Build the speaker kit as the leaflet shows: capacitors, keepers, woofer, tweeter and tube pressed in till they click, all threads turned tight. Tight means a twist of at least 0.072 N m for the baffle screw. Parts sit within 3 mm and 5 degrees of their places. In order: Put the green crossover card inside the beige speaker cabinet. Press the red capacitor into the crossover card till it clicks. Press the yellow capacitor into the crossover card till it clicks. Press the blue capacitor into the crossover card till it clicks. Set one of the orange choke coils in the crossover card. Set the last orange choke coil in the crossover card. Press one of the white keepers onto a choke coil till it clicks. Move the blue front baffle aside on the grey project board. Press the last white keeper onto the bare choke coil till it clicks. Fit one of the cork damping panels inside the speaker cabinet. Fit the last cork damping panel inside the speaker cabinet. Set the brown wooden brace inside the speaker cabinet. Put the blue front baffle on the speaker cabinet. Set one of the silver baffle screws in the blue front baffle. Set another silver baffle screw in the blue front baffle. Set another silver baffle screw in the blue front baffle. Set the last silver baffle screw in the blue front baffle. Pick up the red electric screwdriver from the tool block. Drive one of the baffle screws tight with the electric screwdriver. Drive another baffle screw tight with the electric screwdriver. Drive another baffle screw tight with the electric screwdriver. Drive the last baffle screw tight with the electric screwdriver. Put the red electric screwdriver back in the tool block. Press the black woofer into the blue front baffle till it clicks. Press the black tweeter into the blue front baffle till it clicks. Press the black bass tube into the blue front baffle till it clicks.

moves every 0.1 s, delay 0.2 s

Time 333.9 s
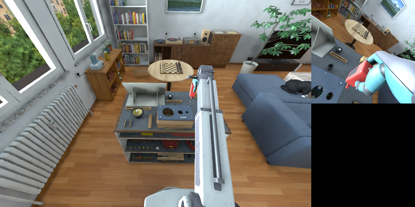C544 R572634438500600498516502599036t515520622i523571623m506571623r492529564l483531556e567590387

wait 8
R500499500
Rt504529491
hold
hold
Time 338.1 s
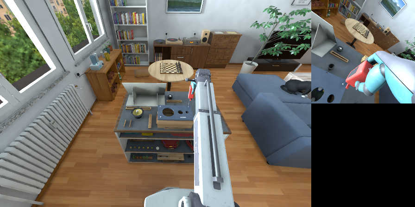C543 R571640440500600498517502599036t514519622i523570623m506570623r492529564l483531556e566595389

hold
R501508501500501500500
hold
Rt505529492i499486497
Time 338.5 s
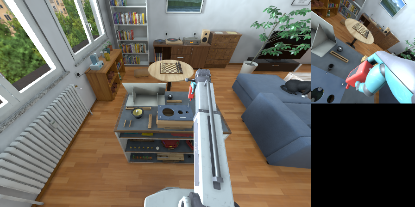C543 R571640441500600499517501599036t514519621i523570623m506570623r492529564l483531556e566595389

hold
hold
R500507500499501500500
hold
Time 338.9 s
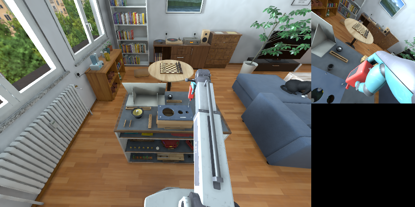C543 R571640441500600499517501598036t514519622i524570623m506570623r492529564l483531556e565595389

hold
R501507501
R501508501
hold
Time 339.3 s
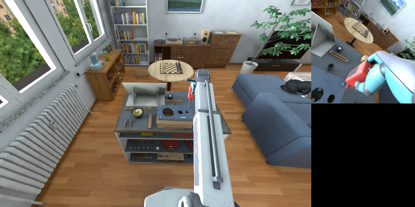C543 R571640441500600498518502598036t515519622i524570623m506570623r492529564l483531556e565595389

R501507500500501500500
hold
R501508500
hold
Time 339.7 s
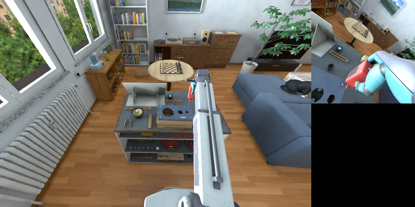C543 R571640441500600499519501598036t515519622i524570623m506570623r492529564l483531556e565596389

hold
hold
Rt505529491
R501508501500501500500
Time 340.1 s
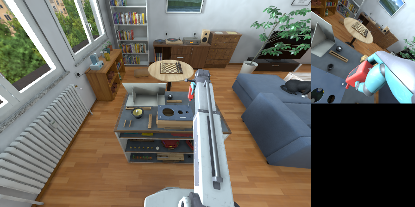C543 R571640440500600499519501598036t515519622i524570623m506570623r492529564l483531556e565596389

hold
hold
hold
R501507500t512529492i497486497m498482494
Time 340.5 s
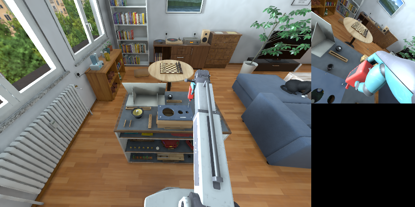C543 R571641441501600499520501598036t514519621i524570623m506571623r492529564l483531556e565596389

R501508500499502500500
hold
Rt512529492m499483494
R501500501500500500500
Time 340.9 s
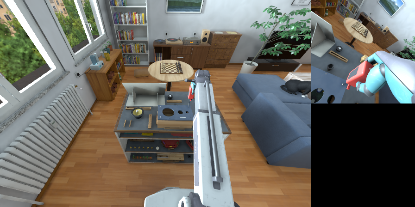C543 R571641440500600499519501598036t511520621i524570623m506572623r492529564l483531556e565596389

R501500501t514530491
hold
Rt518531490i498488497m498482494
hold
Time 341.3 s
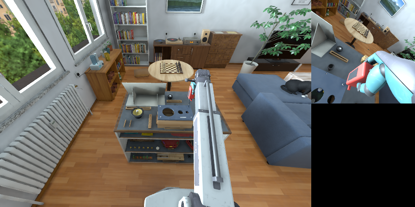C544 R571640440500600499518501598036t508519621i524568623m507572623r492529564l483531556e565596389

Rt519531490
R500501501500501500500
R499501501500494500500t513531490m499485494
R499501500500487500500
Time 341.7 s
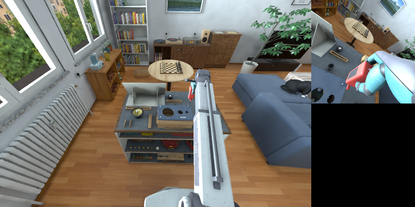C544 R571641440500600499518501598036t515518622i524569623m506570623r492529564l483531556e565596389

R500501500500484500500
R500501500500483500500
R501501500500483500500
R501501499500485501500i497486496m498481493
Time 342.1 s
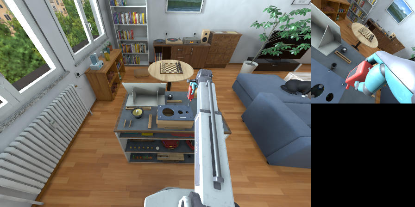C544 R570641440501600498501502600037t515519622i524569623m507571623r492529564l483531556e569595389

R501501499500492501500
R501501500
Ri498484497m498484494
Rt506530490m499486495
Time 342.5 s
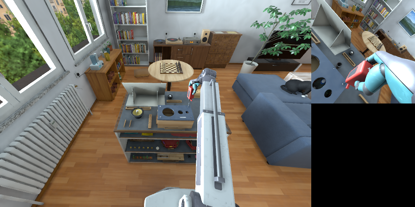C544 R570641440501600498478502598036t518519622i523570623m507570623r492529564l483531556e574595390

R500500501501501500500
R500500501501500500500t503530490m500487495
R501500500500497500500t502530490i499484496
R501500500500495500500
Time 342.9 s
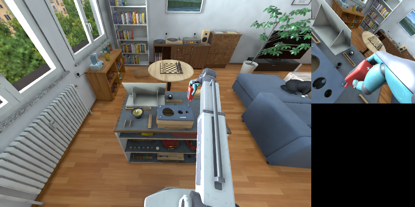C544 R570640440501600499478501598036t522519622i523571623m506569623r492529564l483531556e574595390

Rt500529491
R500500501500499500500
Rt498529491
hold
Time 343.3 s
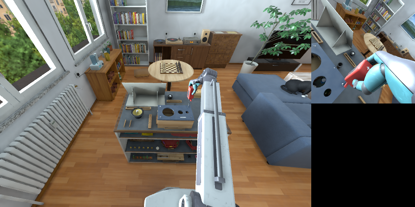C544 R570640440501600499473501596036t523519622i523571623m506569622r492529564l483531556e575595390

R500497500t497529491m500488496
R497485499
R491474496500502500500
R476476488500505501500
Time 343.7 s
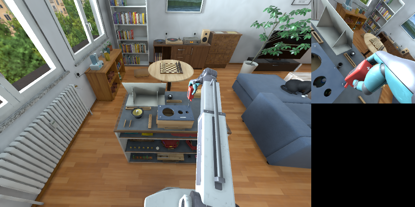C544 R570640440501600499473502596036t521519622i523571623m506569623r492529564l483531556e575595391

R461486481501508501500
R453493478501510501500t499529491m500486495
R453497477500510501500
R453497477500509501500
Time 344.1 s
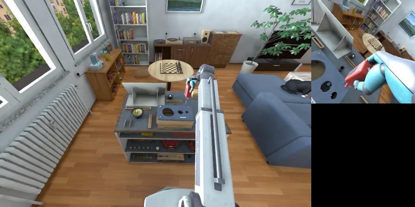C544 R560632435500600499480501598036t518519622i523571623m506570623r492529564l483531556e565588385

R453497478500509501500
R452498478500510501500
R453498478500510501500
R453497477501509501500
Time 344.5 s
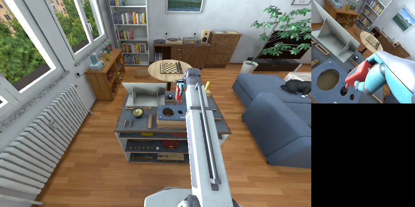C544 R539631425499600500494500600036t516519622i523570623m506570623r492529564l483531556e545588373

R454498478501509501500
R458501480500508501500i499485497
R465506484500507501500
R479512490
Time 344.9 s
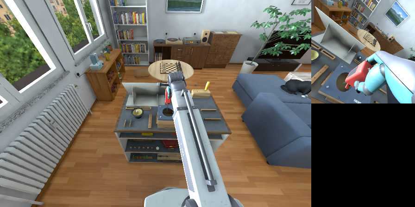C544 R519630415498600502509498600036t516519622i523570623m506570623r492529564l483531556e525589362

R491515496499502501500
R499510499
hold
hold
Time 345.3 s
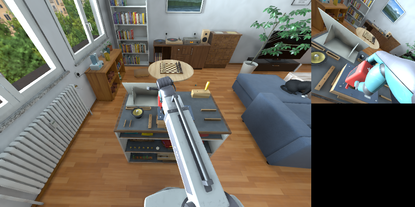C544 R508635410497600502516499599036t516519622i524570623m507570623r492529564l483531556e515593358

hold
R501499501
hold
R502499502
hold
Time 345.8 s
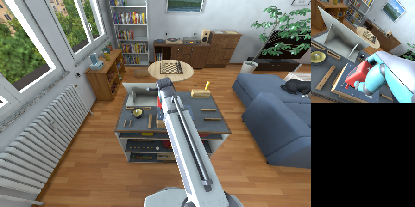C544 R508636410497600501516499599036t516519622i524570623m507570623r492529564l483531556e515594358

hold
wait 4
R501500500
R501502498
R501503497
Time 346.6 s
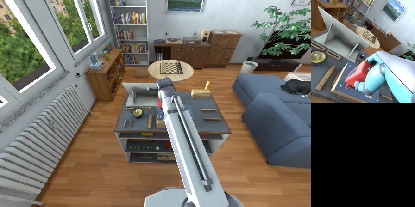C544 R508636410497600501516499599036t516519622i524570623m507570623r492529564l483531556e515594358

R501503498
R501504499
R501504500
R501503501
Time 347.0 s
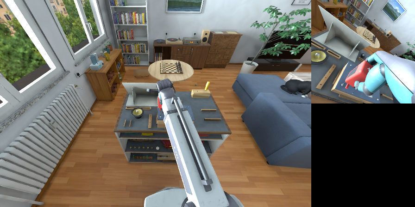C544 R508638409497600501516499599036t516519622i524570623m507570623r492529564l483531556e515595357

R501503501
R501504500
R501499501t500529491i499486497
hold
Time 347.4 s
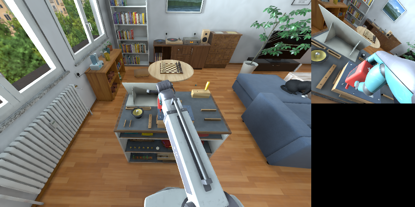C544 R508639409497600501516499599036t516519622i524570623m507570623r492529564l483531556e515596357

hold
hold
hold
Rt503529491m499484494
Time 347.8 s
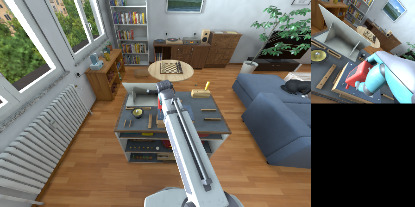C544 R508639409497600501516499599036t514519622i524570623m507571623r492529564l483531556e515596357

R501499500
hold
hold
hold
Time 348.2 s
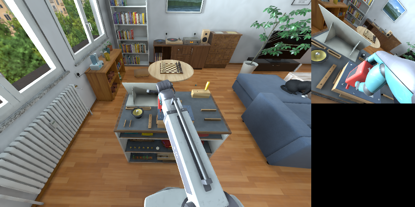C544 R508639409497600501516499599036t514519622i524570623m507571623r492529564l483531556e515596357

R502500501t504529491
R501503501
R501506500
R501507500
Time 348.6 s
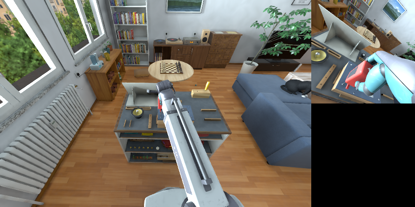C544 R508639409497600501516499599036t515519622i524570623m507571623r492529564l483531556e515596357

hold
hold
R501506502500501500500
R501507501
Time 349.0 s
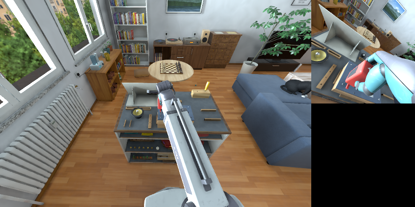C543 R508640409497600502516499599036t515519622i524570623m507571623r492529564l483531556e515597357

hold
Rt504529491i498485496
hold
hold
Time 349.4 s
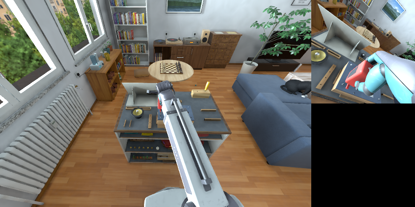C543 R508640409497600502517499599036t515519622i524570623m507571623r492529564l483531556e515597357

hold
R501506501500501500500
hold
hold
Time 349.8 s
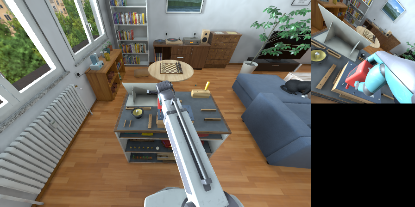C543 R508640409497600502517499598036t516519622i524570623m507570623r492529564l483531556e515597357

R501506501
hold
R501507501500501500500
hold
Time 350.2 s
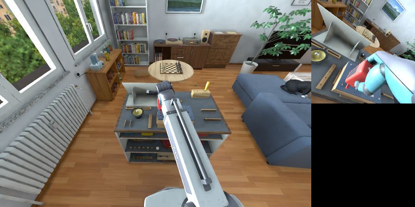C543 R508640409497600502518499598036t516519622i524570623m507570623r492529564l483531556e515597357

R501506501
hold
R501506501
hold
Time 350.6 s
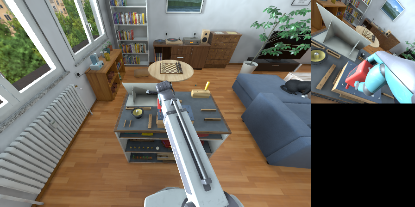C543 R508640409497600502519499598036t516519622i524570623m507570623r492529564l483531556e515597357

R501506501500501500500
hold
R501507501
hold
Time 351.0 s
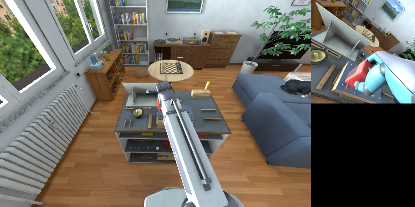C543 R508641409497600502519499598036t516519622i524570623m507570623r492529564l483531556e515598357

R501506501
R501505500500501499500t508529491
R502506500t514529491i497487497m498481493
R501499501500500500500t516530491m497481493
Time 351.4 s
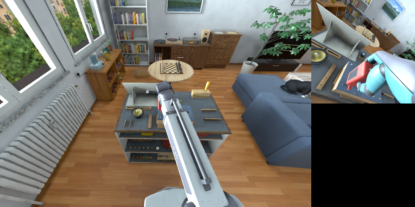C543 R507641410497600502519499598036t508520621i525568622m508572623r492529564l483531556e515598357

Rt517530491l500500501
R502500501t518530490
hold
Rt520531490
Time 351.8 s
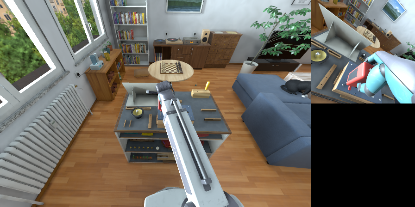C544 R507641409497600502517499599036t508519621i524568622m508572623r492529564l483531556e515597357

hold
R501500501500496500500
R501500501500489500500
R501500502500485500500
R501500502500484501500
R500500501500483501500
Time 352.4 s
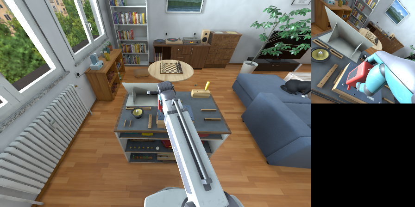C544 R507641409497600501507499600036t512519622i524568622m508571623r492529564l483531556e517597357

R500500501500484501500m498485494
R500500501501489500500
Rt505531490m499487496
hold
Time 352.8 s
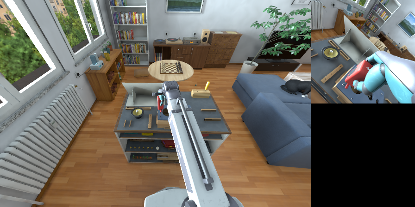C544 R507641409496600500481499598036t521518622i523570623m506569622r492529564l483531556e523597359

Rt502530491
hold
R502500501500500501500t501530490
R502500501500498501500
R501499501500496500500t500530491
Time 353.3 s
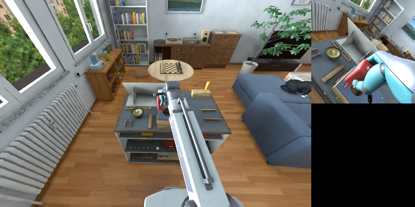C544 R507641409497600501477498597036t522519622i523570623m506569623r492529564l483531556e523597359

R501499501500497500500
Rt498530491
hold
hold
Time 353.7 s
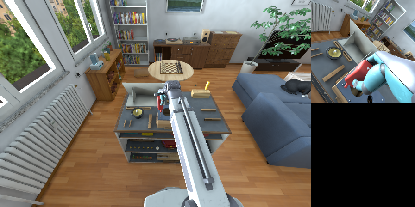C544 R507641409497600500473499596036t522519622i523571623m506569623r492529564l483531556e525597359

R501485504500501500500t498530491m500487495
R501472510500504500500
R502475524500510500500
R503486538500515500500
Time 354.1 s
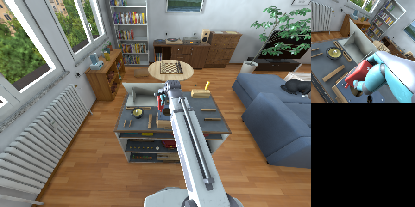C544 R507638410497600500474499596036t520519622i523570623m506569623r492529564l483531556e524596360

R503493546500518500500
R503496547500519500500t500530490
R503500544501518500500
R503504538501515500500
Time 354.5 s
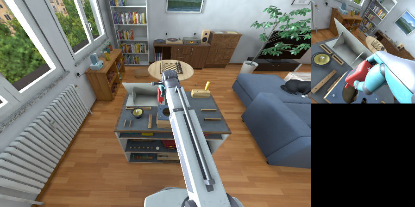C544 R508631424496600500493499600036t518519622i523570623m506570623r492529564l483531556e520589372

R502510524501510500500
R502515511501505500500t500529490m500485494
R502511503
hold
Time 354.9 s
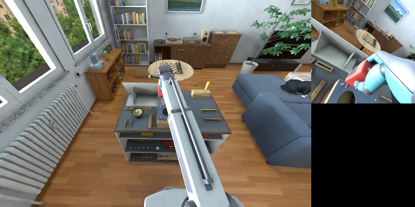C544 R508633439496600501515499599036t517519622i523570623m506570623r492529564l483531556e515590387

R501500500
hold
hold
hold
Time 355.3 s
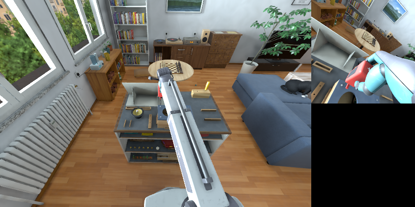C544 R509636440496600502516499599036t516519622i523570623m507571623r492529564l483531556e515593387

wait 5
R501498500499500500500
hold
hold
hold
R502500499
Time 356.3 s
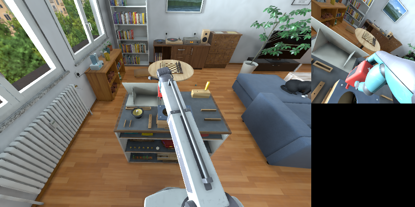C544 R508636440497600501516499599036t516519622i523570623m507571623r492529564l483531556e515592387

R501503499
R501504499
R501504499
R501504499
R501504500
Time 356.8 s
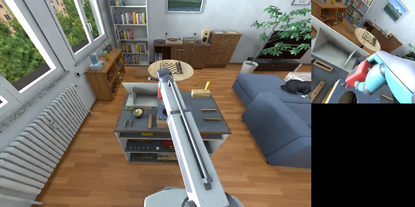C544 R508637440497600501516499599036t516519622i523570623m507571623r492529564l483531556e515594387

R501504501
R501503500
R501499500
Ri499486497
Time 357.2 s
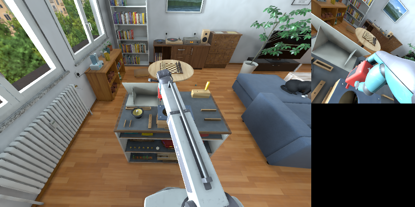C544 R508639439497600501516499599036t515519622i523570623m507570623r492529564l483531556e515595387

R501499501
hold
hold
hold
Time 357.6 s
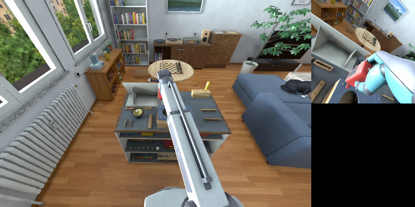C544 R508639439497600501516499599036t515519622i523570623m507570623r492529564l483531556e515595386

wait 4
R501500500
R501503500
R501504500
R501505501
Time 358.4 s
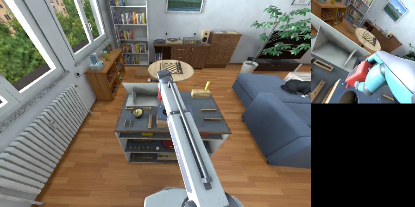C544 R508639439497600501516499599036t515519622i523570623m507570623r492529564l483531556e515595386

R501506501500501500500
R501507501
hold
R501507501
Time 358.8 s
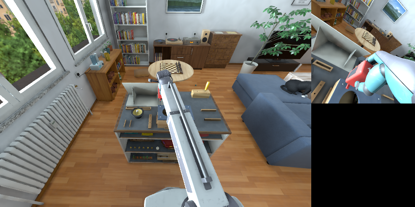C543 R508640440497600502517498599036t515519622i523570623m507570623r492529564l483531556e515596387

hold
R501507501
R501508501499501500500
hold
